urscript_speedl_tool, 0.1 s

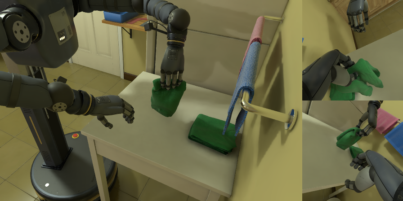R -91 470 495, 22 96 14, 82 -26 50, 41, tips 15 19 124, 21 75 125, 4 75 125, -12 76 121, -27 77 109. L 71 419 644, 3 99 14, 21 -14 97, 6, tips 16 -39 123, 22 -59 125, 4 -60 125, -12 -55 122, -27 -56 109. Base. Camera 1422, 2 61 79, 100 -4 0

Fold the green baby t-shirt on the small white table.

speedl(in_tool([0.000, 0.000, 0.000, 0.00, 0.00, 0.00]), a=5) # right
rq_move(145) # right
set_thumb([0.000, 0.000, 0.000]) # right
set_index([0.000, 0.000, 0.000]) # right
set_middle([0.000, 0.000, 0.000]) # right
set_ring([0.000, 0.000, 0.000]) # right
set_little([0.000, 0.000, 0.000]) # right
speedl(in_tool([-0.038, -0.027, -0.016, 0.16, -0.09, -0.15]), a=5) # left
rq_move(255) # left
set_thumb([0.000, 0.000, 0.000]) # left
set_index([0.000, 0.000, 0.000]) # left
set_middle([0.000, 0.000, 0.000]) # left
set_ring([0.000, 0.000, 0.000]) # left
set_little([0.000, 0.000, 0.000]) # left
set_base([0.000, 0.000, 0.00])
